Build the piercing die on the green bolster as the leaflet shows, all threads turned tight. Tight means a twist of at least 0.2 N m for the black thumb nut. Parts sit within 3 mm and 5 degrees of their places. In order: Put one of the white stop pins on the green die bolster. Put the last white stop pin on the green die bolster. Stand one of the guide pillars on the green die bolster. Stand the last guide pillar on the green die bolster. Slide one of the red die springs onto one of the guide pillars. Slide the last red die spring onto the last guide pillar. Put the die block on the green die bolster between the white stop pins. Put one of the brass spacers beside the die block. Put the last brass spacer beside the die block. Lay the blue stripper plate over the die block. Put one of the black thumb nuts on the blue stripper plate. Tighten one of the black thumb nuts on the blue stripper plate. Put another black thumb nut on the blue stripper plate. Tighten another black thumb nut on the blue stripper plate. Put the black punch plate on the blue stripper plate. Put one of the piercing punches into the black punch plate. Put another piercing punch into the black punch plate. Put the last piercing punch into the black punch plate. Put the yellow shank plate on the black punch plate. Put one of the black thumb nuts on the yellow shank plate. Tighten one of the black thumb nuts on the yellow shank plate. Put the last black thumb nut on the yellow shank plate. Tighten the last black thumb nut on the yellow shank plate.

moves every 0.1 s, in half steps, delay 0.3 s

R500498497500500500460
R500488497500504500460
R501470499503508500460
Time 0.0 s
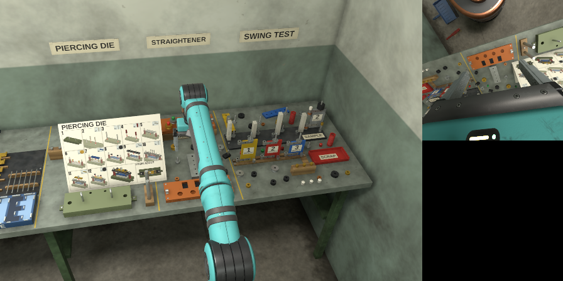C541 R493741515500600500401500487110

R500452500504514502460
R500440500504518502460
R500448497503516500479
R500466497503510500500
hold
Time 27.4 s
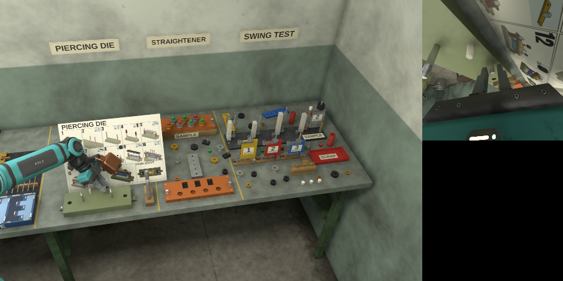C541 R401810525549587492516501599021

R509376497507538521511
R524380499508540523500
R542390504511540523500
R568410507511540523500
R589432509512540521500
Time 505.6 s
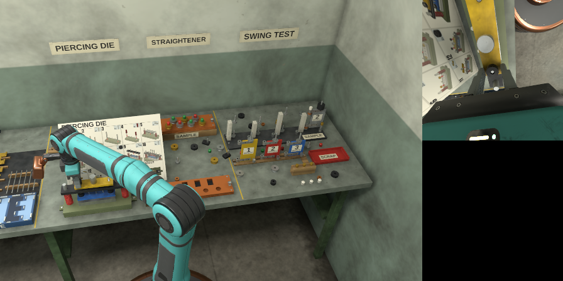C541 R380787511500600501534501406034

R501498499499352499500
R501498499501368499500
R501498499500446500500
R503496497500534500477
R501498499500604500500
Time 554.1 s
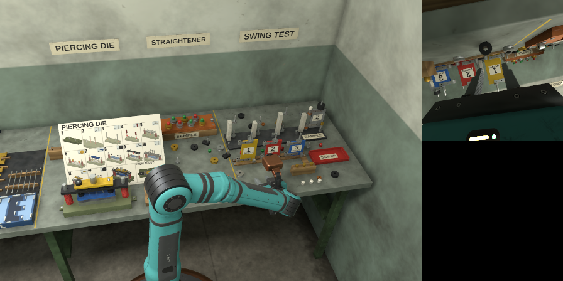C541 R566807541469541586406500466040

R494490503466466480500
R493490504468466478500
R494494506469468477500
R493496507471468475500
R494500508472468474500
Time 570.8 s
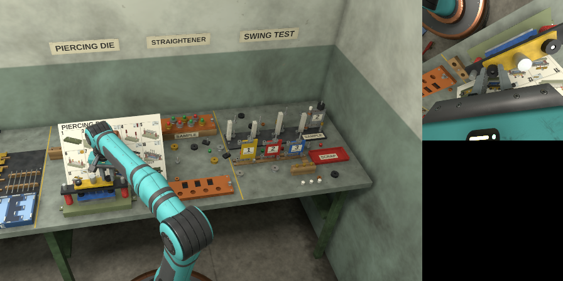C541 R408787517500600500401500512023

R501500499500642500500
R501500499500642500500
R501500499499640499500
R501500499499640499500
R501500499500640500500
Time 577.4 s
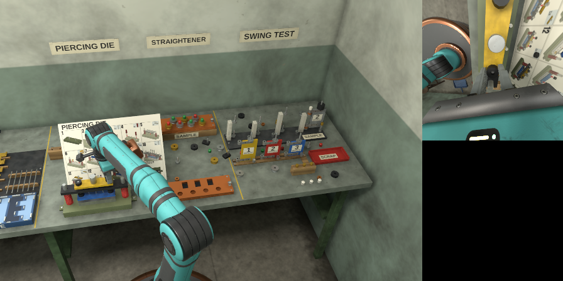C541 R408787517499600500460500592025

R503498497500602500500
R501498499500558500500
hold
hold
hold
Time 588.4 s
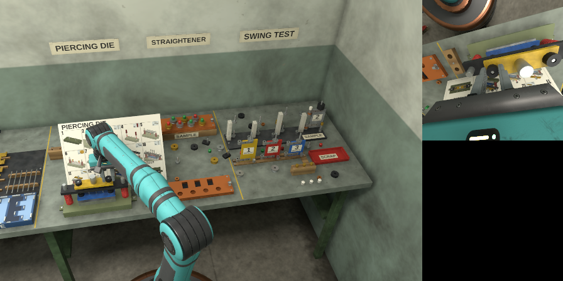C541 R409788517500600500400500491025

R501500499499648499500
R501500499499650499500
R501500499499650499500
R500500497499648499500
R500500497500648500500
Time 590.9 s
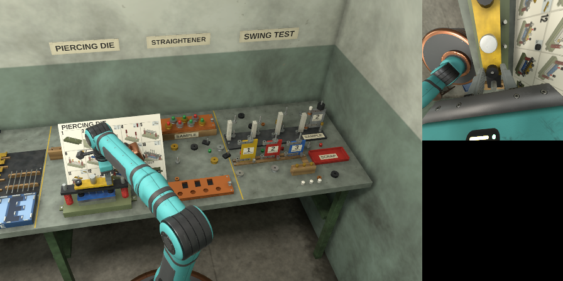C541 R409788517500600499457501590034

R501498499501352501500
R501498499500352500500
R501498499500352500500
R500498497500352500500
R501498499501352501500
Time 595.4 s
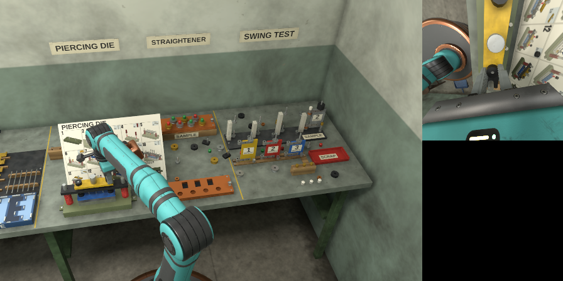C541 R409788517500600500458500591023

R499498499500588500500
R500498497500564500500
hold
hold
hold
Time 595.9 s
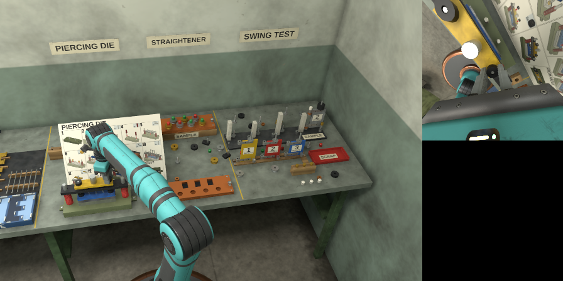C541 R409788517500600500521500598023

hold
hold
R500498500500502500511
R500498500500494500500
R500498500500460500500
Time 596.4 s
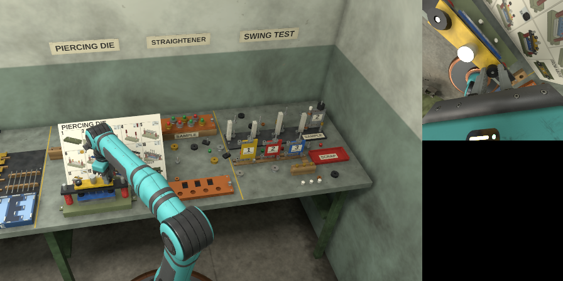C541 R409788517500600500530500595023

R500498497500418500500
R500498497500388500500
R500498497500372500500
R501498499500368500500
R501498499500366500500
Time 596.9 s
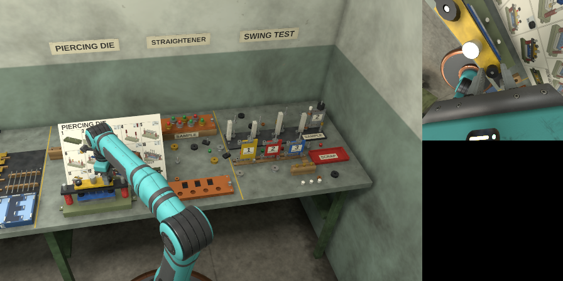C541 R409788517500600500505500600034

R501498499501366501500
R501498499501372501500
R500498497501408501500
hold
hold
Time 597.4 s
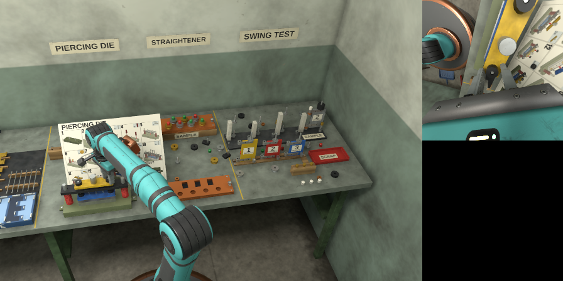C541 R409788517500600499423500563034

R501498499500494500500
hold
hold
hold
R500498497501530499477
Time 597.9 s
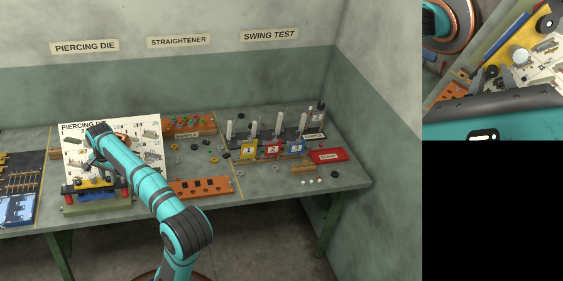C541 R409788517500600500407500536034

R500498497501558499500
R500498497500582500500
R500498497500590500500
R500498497500592500500
R501498499500590500500
R501498499500480500500
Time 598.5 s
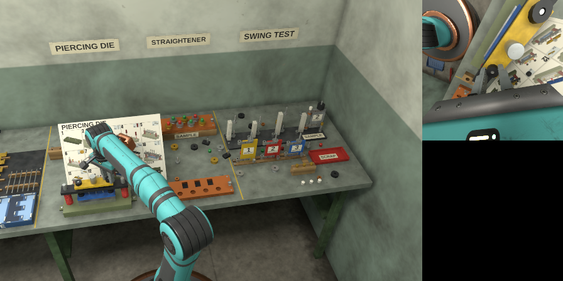C541 R409788517500600500418500558024

hold
hold
hold
hold
R500498497500520500500
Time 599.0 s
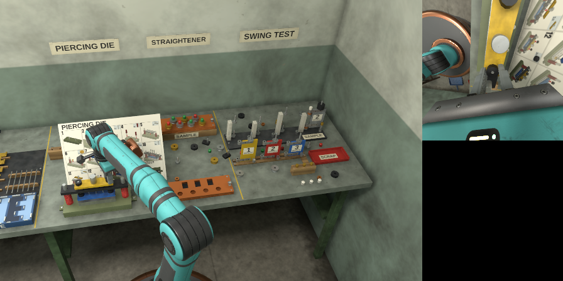C541 R409788517500600500439500579026

R500498497500542500500
R500498497500542500500
hold
R501498499
hold
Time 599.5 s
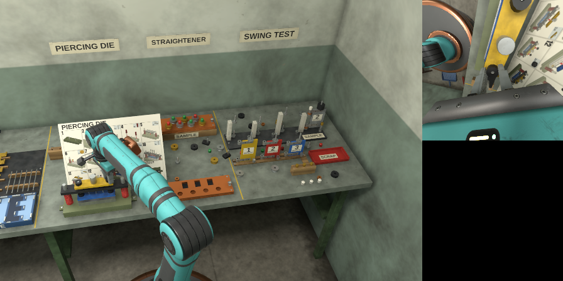C541 R409788517500600500436500577025

hold
R501498499500516500500
R501498499500526500500
R501498499500526500500
hold
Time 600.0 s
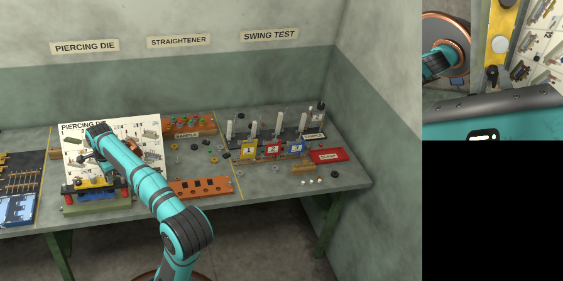C541 R409788517500600500444500583025

hold
hold
hold
R500498497500542500500
R500498497500576500500
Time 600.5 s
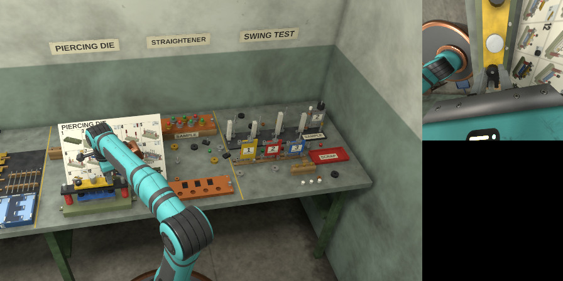C541 R409788517500600500455500589025

R500498497500574500500
hold
R501498499
hold
hold
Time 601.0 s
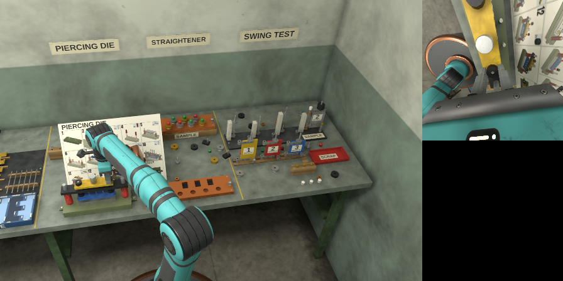C541 R409788517500600500483500599024

hold
R501498499500502500514
hold
hold
hold
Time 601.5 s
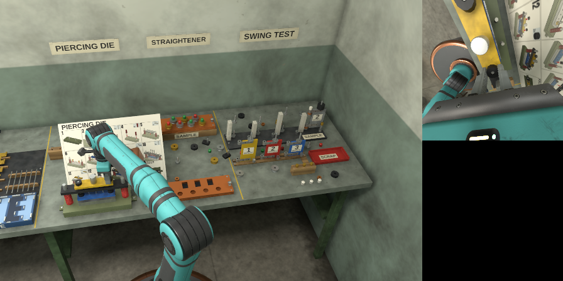C541 R409788517500600500490500599023

R500488497
R500470497
R500462497
R501470499
hold
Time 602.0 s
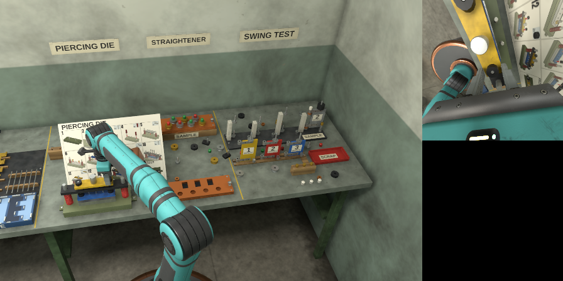C541 R409787517500600500491500600037

hold
hold
hold
R494484497500484500500
R490472496500468500500
R485462495500456500500
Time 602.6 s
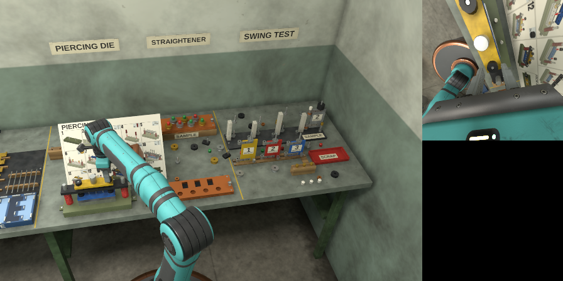C541 R409783517500600500491500600037

R480460494500452500500
R475462494500450500500
R472464494500450500503
R469468494500450500500
R466472491500450500500
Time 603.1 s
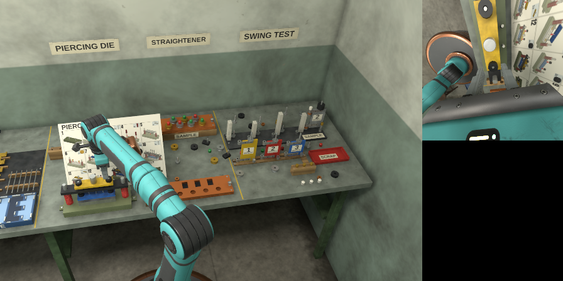C541 R406778516500600499467500595037

R465474489500448500500
R463478491501448501500
R461482491501450501500
R459486489500450500500
R456492489500450500500
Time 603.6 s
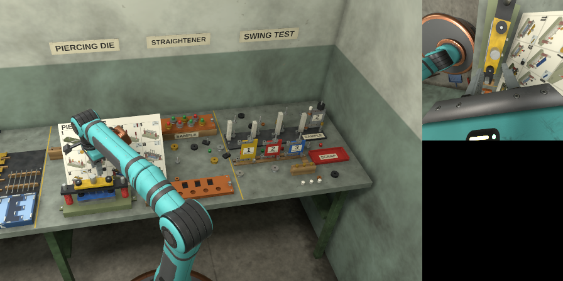C541 R399772515501600500436501577040

R458498491500450500500
R459504489499450501500
R461510491499450501500
R462516489499450501500
R465522492501450501500
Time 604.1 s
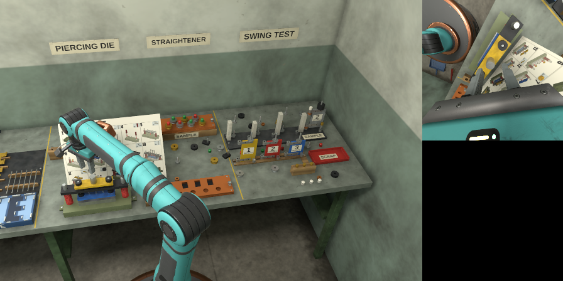C541 R391770513501600500413501549040

R470528492501450501500
R475532491500450500500
R479534492500450500500
R483536494500450500500
R487540495499452501500
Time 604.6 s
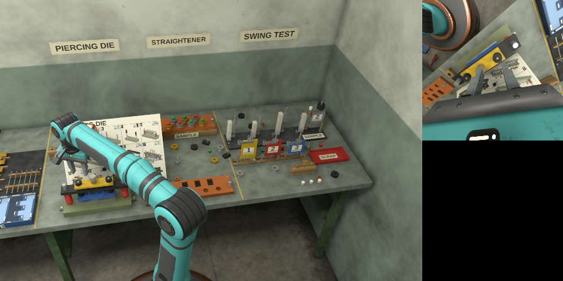C541 R383775512501600500401501516040

R492542497499458501500
R496542498500472503500
R499540499501484501500
R500530497
hold
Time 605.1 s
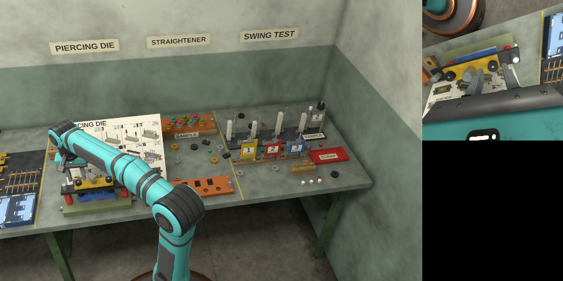C541 R380783511501600499402501483040

hold
hold
hold
R503498497500500500471
hold
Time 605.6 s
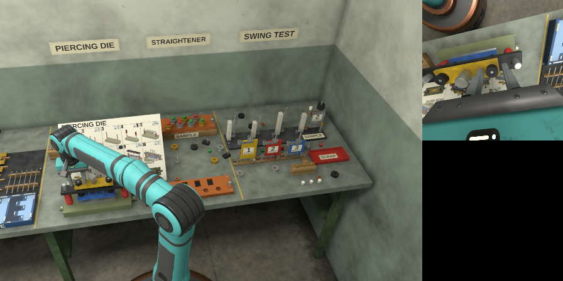C541 R380788511500600500402500478040

hold
hold
R501498499500504500500
R501498499500518500500
R501498499500532500500
R501498499500530500500
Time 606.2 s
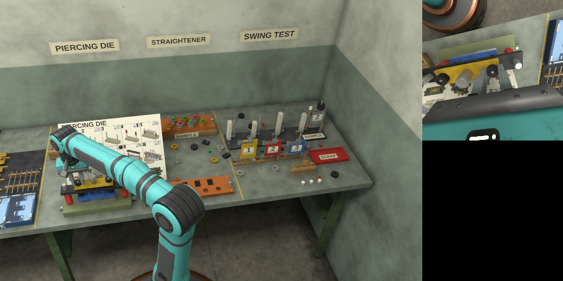C541 R380788511500600500402500478023

R501498499500520500500
hold
hold
hold
hold
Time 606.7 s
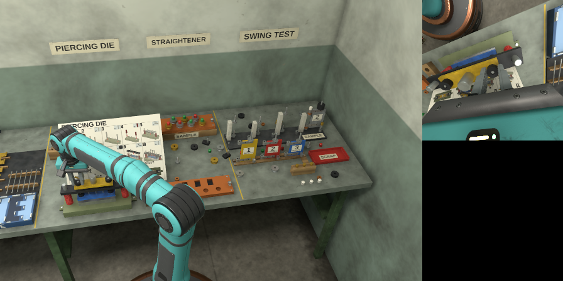C541 R380788511500600500400500492023

R501498499500514500500
R501498499500526500500
R501498499500526500500
hold
hold
hold
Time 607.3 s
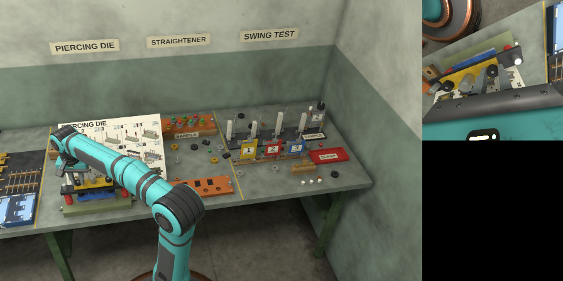C541 R380788511500600500400500499023

hold
R501498499500516500500
R501498499500526500500
R501498499500526500500
hold
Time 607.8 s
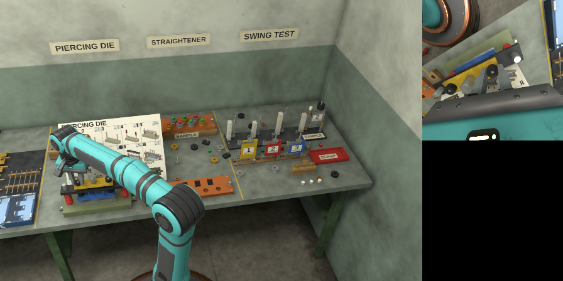C541 R380788511500600500400500505023

hold
hold
hold
R501496499500502500516
hold
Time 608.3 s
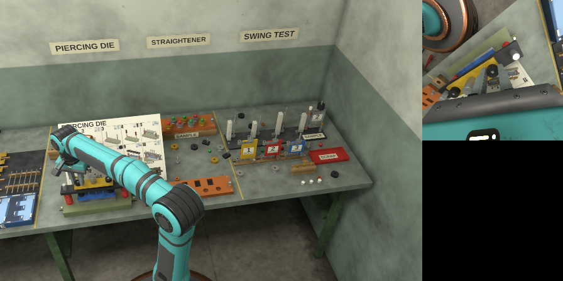C541 R380788511500600499401500517023

hold
hold
R501494499
R501474499
R503448497
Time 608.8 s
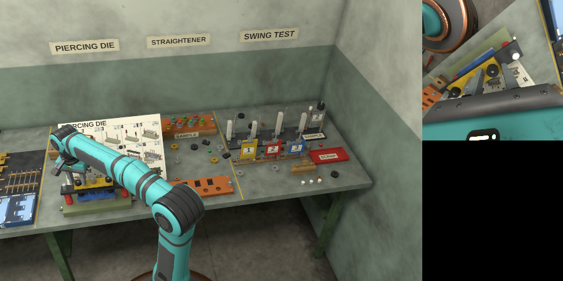C541 R380788511500600499402500518039

R512420489
R523402481500500500520
R540396464
R556398452
R571406441
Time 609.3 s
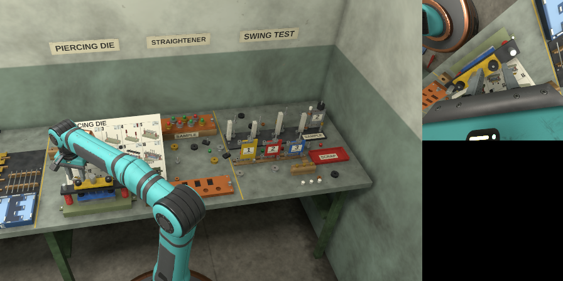C541 R381779511500600499402500518039

R578418437
R573432441
R562448449
R542466465
hold
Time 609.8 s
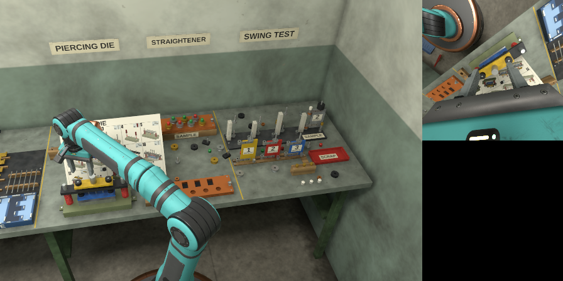C541 R393760501500600500402500518059

hold
hold
hold
hold
hold
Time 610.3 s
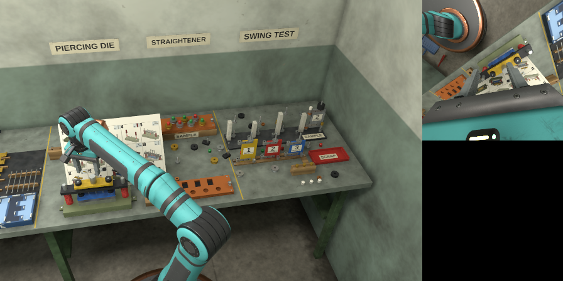C541 R399755495500600499402500518059

hold
hold
hold
hold
hold
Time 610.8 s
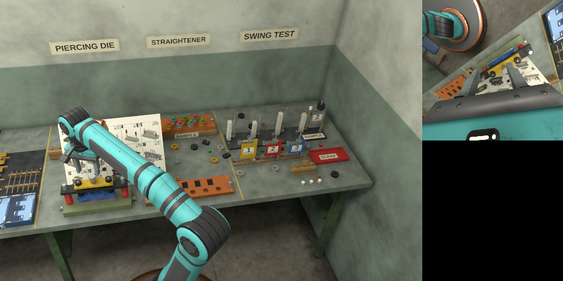C541 R399755495500600499402500518059

hold
hold
hold
hold
hold
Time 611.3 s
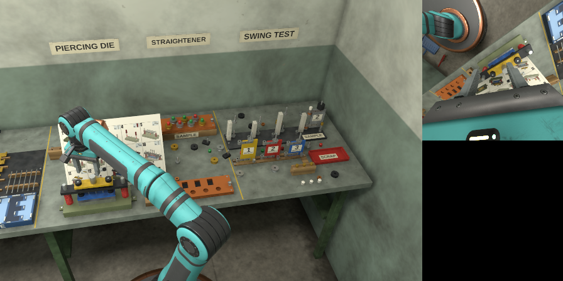C541 R399755495500600499402500518059

done
